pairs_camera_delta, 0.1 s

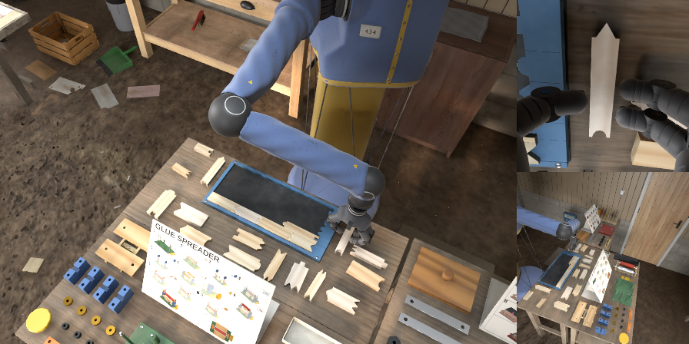R 314 223 1424, 0 58 81, 87 40 -29, 28, tips 0 -26 158, 15 24 160, -15 24 160. Base. Camera 1326, -1 -58 -81

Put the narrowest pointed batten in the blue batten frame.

position x=+0 y=+7 z=+10 rotation rx=-0.1 ry=+0.0 rz=+0.0 grip=+1 thumb thumb_x=+0 thumb_y=+0 thumb_z=+0 index index_x=+0 index_y=-1 index_z=+0 middle middle_x=+0 middle_y=-1 middle_z=+0 | base forward=+0 left=+0 turn_left=+0.0
